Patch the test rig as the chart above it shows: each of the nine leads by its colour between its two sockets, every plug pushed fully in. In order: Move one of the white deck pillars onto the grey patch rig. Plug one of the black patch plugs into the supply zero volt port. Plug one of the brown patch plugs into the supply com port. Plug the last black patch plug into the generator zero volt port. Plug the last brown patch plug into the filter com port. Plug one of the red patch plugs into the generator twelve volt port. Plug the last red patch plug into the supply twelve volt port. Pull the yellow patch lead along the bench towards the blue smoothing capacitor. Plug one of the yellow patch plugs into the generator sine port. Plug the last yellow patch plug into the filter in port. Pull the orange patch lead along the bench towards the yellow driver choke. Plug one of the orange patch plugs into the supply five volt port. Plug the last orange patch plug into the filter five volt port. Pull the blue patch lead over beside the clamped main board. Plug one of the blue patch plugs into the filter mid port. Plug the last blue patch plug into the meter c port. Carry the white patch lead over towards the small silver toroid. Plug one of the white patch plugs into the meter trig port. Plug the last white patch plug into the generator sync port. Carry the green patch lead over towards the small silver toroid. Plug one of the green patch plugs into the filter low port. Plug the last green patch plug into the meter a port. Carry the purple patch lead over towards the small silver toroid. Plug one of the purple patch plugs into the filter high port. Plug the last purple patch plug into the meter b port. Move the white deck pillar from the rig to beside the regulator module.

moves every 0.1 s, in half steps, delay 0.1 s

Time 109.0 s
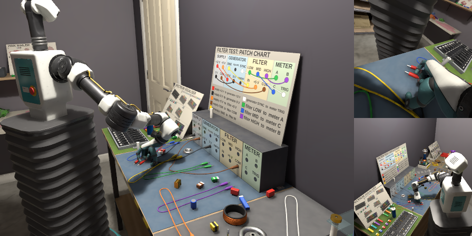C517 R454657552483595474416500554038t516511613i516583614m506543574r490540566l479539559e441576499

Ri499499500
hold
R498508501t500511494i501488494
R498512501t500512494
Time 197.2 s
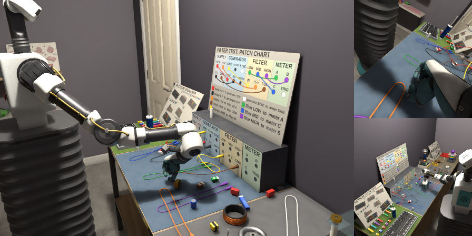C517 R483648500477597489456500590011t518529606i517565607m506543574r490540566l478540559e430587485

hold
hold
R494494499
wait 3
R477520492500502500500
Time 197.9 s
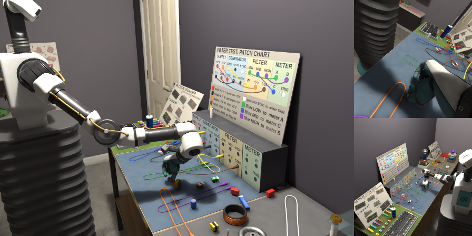C517 R483648500477597489456500590011t518529606i517565607m506543574r490540566l478540559e430588485

R461544484
R460550483
R477536489
R490524497
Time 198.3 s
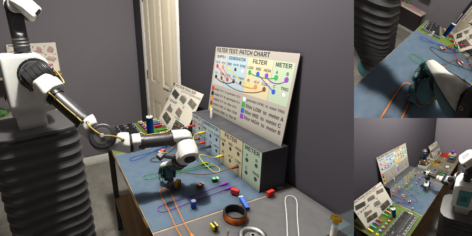C517 R478655497476597489456500590011t518529606i517565607m506543574r490540566l478540559e426591481

R494518502
hold
R497500502
hold
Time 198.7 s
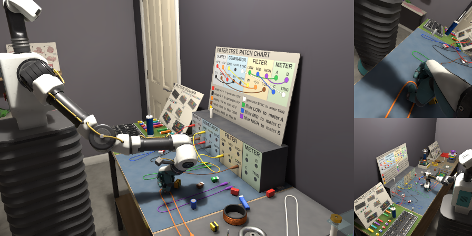C517 R477659497477597489456500590010t518529606i518565607m506543574r490540566l478540559e426592483

Rt499500501
Ri500500501
Rt499504501i500496501
hold
Rt500504500i501495500
Rt500503500i501495500
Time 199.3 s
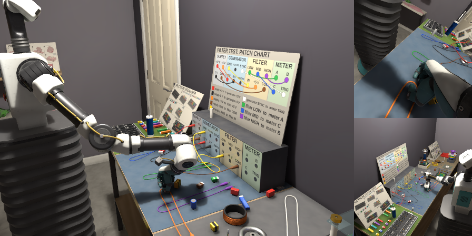C517 R477659497477597489456500590007t518531606i518563608m506543574r490540566l478540559e426592483

Ri501495500
Rt499498500i500495500
Rt499496500i500495500
Ri500495500
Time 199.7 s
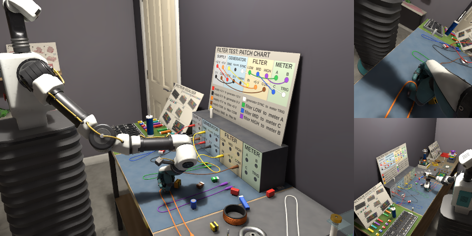C517 R477659497477597489456500590002t518534606i519557608m506543574r490540566l478540559e426592483

hold
Rt500500501i500500499
R497500500t500503500i500499499m500500498r500500498l500500499
Rm500500497r500500497l500500497
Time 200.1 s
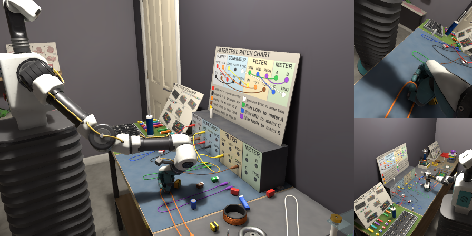C517 R477659497477597489456500590002t517531605i519553607m506543574r490540566l478540559e426592483

Rt500502500m500500497
R495500504t500502500i500498500m500500497r500500497
Rm500500497r500500497l501501498
Ri500498500m500500497l501501498
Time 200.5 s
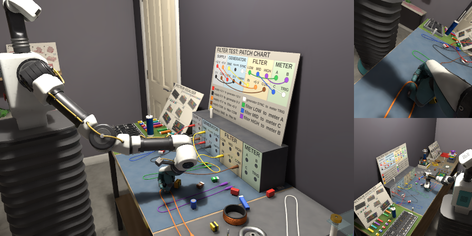C517 R477660496477597489456500590000t518535605i519552606m507543571r490540563l478540556e426592483

Rt500501500i500498500m500500497r500501498l501501498
R496500501t500502500
Rr500501499l500500499
Ri500498500m500501499r500501499
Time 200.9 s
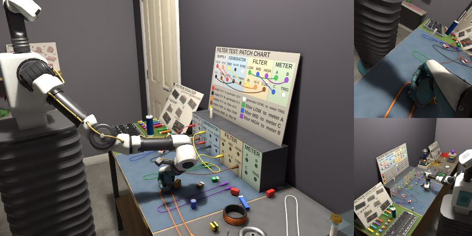C517 R477660497477597489456500590000t518536605i520550606m507544567r490541560l479541554e426592483

R494502502t500502500
hold
R496500501t500503500
R496500501498500501500
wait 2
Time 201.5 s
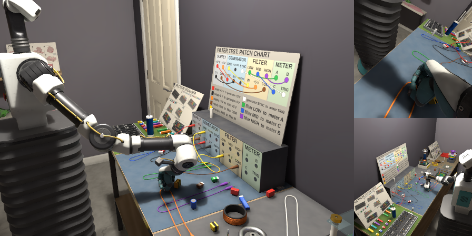C517 R477659497477597489456500590000t518536605i519550607m507545566r490542559l478541554e426592483

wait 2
R496488501500502500500
R494480499501504502500
R495464496500508503500
R497450492498512504500m500499501
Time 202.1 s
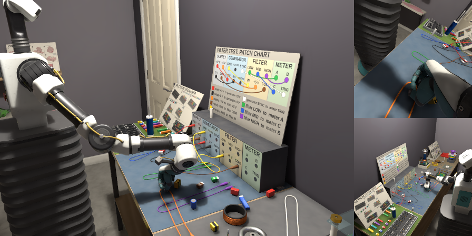C517 R477658497476596489457500590000t518537606i519550607m507545566r490542559l478541554e425592482

R497436490498518504500r500500501l500500501
R499424486500522503500
R499410481501524504500
R499400478501526504500m500500501
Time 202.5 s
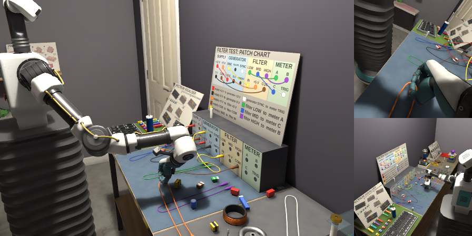C517 R477647495473596490468500595000t518537606i519550607m507544567r490542560l478541554e423589471

R499396478501526504500
R498396477500524503500
R499396476498522504500i501497498
R501396477499520506500t500503499m500501499
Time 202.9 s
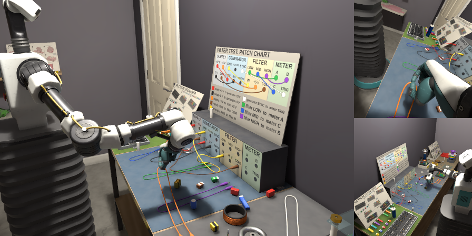C517 R477627490469595495484500599000t518537606i519550607m507543568r490542560l478541555e421578455

R499396481498518507500r500500499l501500499
R498394484497516510500
R496394491496512511500
R493394498497508510500
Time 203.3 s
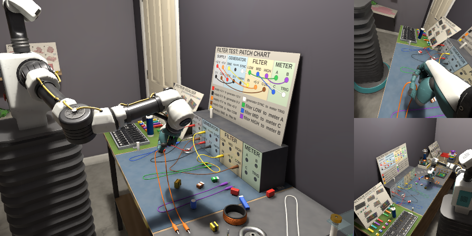C517 R477607486465594497497502600000t518537606i520550607m507544567r490542560l479541554e421561444

R490396507494506509500
R489396516496506508500t500502499
R485402531495508506500m500499501r500500501l500500501
R481412544492510503500
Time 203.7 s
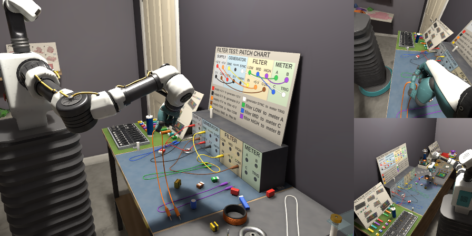C517 R476586487459591496501505600000t518537606i520550607m507544567r490541559l479541554e422553443

R473434567492510499500
R469456585494510495500
R467478597495514494500
R468488601498518491500
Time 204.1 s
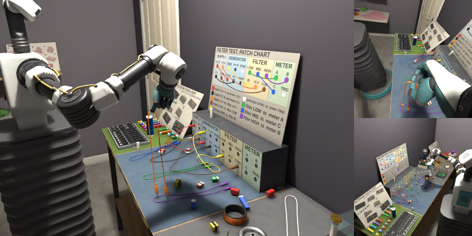C517 R471573498459591494508510599000t518537606i520550607m507543568r490541560l479541555e424550443

R466494602502518489500
R466496602504518489500
R468496601507518490500
R471496601510518490500
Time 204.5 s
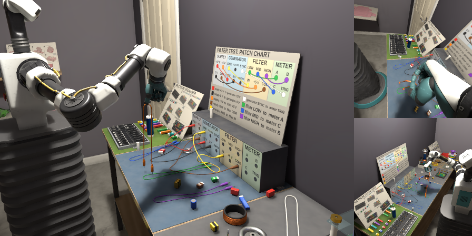C517 R465572518465594498520510597000t518537606i520550607m507543568r490541560l479541555e424555445

R469496603511516492500
R468498601514514495500
R468506601516510498500
R469520593514506499500
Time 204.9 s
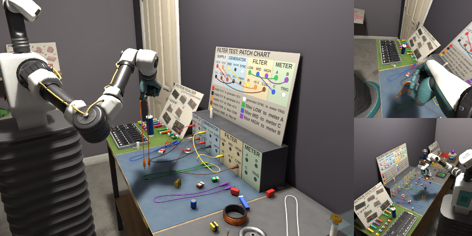C517 R459572538470595509531501595000t518537606i520550607m507543568r490541560l479541555e428570457

R477548557504496499500
R485576514494484499500
R495590476492476499500
R500592460492472499500
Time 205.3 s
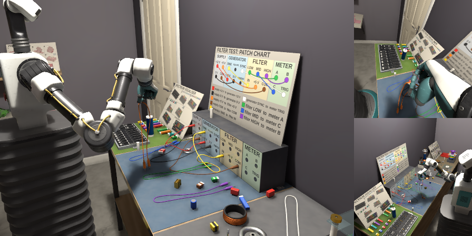C517 R455581550470595512530497596000t518537606i520550607m507543568r490541560l479541555e426587471

R503590453494472499500
R503590453497472500500
R504588452500474500500
R506586451500476500500
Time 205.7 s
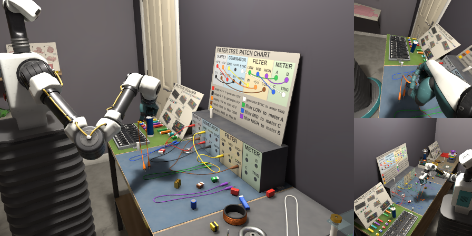C517 R455600541469595503511501599000t518537606i520550607m507543568r490541560l479541555e419588464

R510580443502480499500
R514574435502482499500
R520564426500486500500
R525558422500488500500
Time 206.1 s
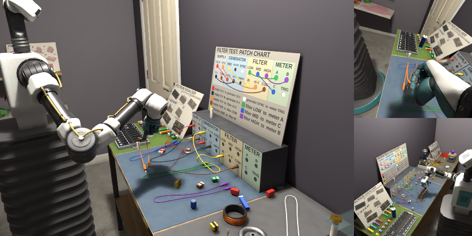C517 R457616529469595499496500600000t518537606i520550607m507543568r490541560l479541555e415587457

R527552418498490501500
R528550417497492500500
R527550415497492500500
R528548417500492500500
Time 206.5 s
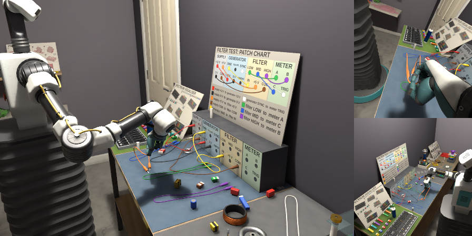C517 R463628513469595497489500599000t518537606i520550607m507543568r490541560l479541555e414583452

R528548417500492500500
R528548417498492501500
R528548417498492501500
R529548419500492500500
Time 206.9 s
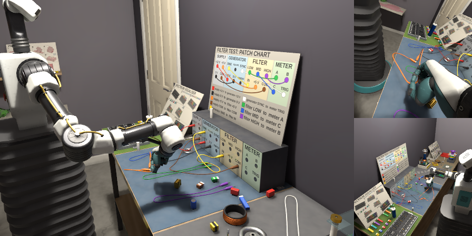C517 R469638496468595495484500599000t518537606i520550607m507543568r490541560l479541555e415583453

R527550423499492498500
R523550431499494498500
R517548445498496497500
R510542460t500503499m500501499
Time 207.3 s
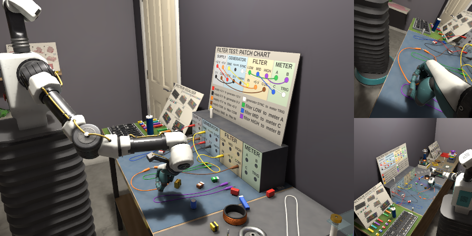C517 R475649479469595494479499598000t518537606i520550607m507543568r490541560l479541555e421585462

R503534470498498497500r499500499l500500499
R499524481
R496512491
hold
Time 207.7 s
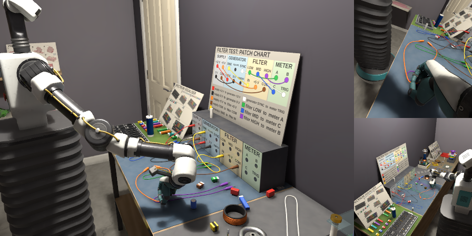C517 R477657472470595494478499598000t518537606i520550607m507544567r490541560l478541554e428583472

Rt500502499
hold
Rm500499501r500500501l501500501
hold
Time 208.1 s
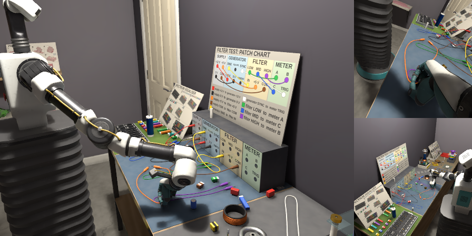C517 R477658472470595493478500598000t518537606i520550607m507544567r490541559l478541554e429583473

hold
R494494505
hold
R494494505
hold
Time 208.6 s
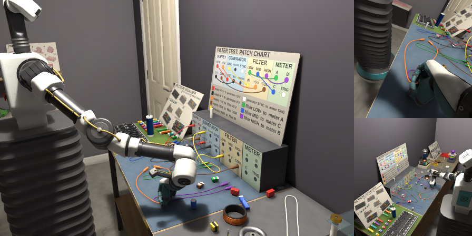C517 R477658472470595493478500598000t518537606i520550607m507543568r490541560l479541555e429583472

hold
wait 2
Rt500501499i500499499m500500501
Rt500497500i499505500m499500503r500500502l500500502
Rt500493501i498513500m499500505
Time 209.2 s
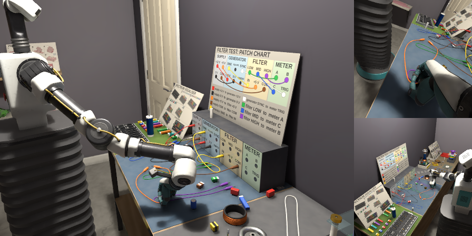C517 R476658472470595493478500598000t518537606i520550607m507543568r490541560l479541555e428584472

Rt500492501i498514501m500500505
Rm500500502r500500502l500500502
Rm500500502r500500502
Rr500500502
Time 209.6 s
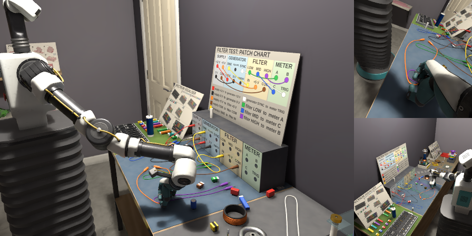C517 R476658472470595493478500598009t518530607i518563608m506543573r490541563l478541557e428584472

Rr500500502l500499501
hold
Rr500499501
R496492501r500499501l501500501
R496486501l501500501
R496480501
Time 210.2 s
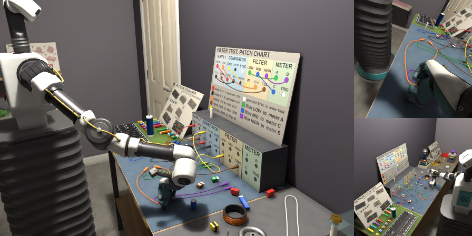C517 R477657472470595493478500598010t518529607i518565608m506543574r490540566l478540559e429584472

R494474502
R495462504500504497500
R499448508500510497500
R502444513500518497500
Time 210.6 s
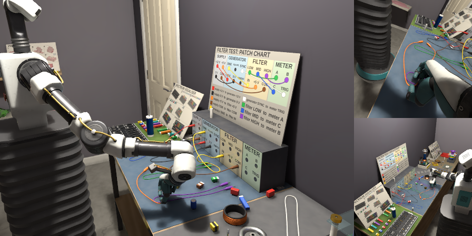C517 R477652473471595494480500598010t518529607i518565608m506543574r490540566l479540560e425584467

R502454523503528498500
R501458529506536498500
R502452533505538496500
R502446533503536498500
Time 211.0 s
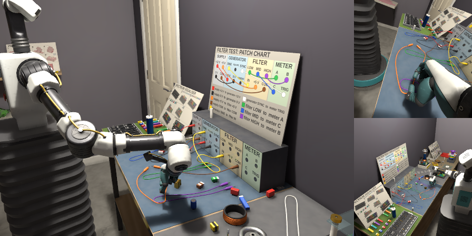C517 R478643477472596501499499600010t518529607i518565608m506543574r490540566l479540560e418580454

R502446533503536498500
R503456528503532498500
R502468523504526499500
R502480516503516500500
